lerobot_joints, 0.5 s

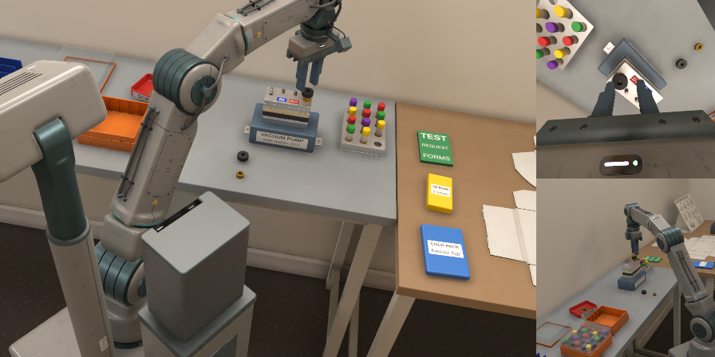R joints 75 27 -22 59 9 96 93, 80 -544 178, -1 1 -100, 12 99 1, 31. Torso joints 306. Base. Camera -530 353 931, 43 -56 -70, -73 -67 9
{"j1.pos": 75.3, "j2.pos": 27.0, "j3.pos": -21.6, "j4.pos": 58.8, "j5.pos": 9.2, "j6.pos": 96.1, "j7.pos": 93.4, "grip.pos": 28, "t1.pos": 306.4, "forward.pos": 0.0, "left.pos": 0.0, "turn_left.pos": 0.0}

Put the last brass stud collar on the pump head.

{"j1.pos": 65.4, "j2.pos": 8.4, "j3.pos": -23.5, "j4.pos": 91.5, "j5.pos": 1.5, "j6.pos": 81.5, "j7.pos": 102.9, "grip.pos": 27, "t1.pos": 306.4, "forward.pos": 0.0, "left.pos": 0.0, "turn_left.pos": 0.0}
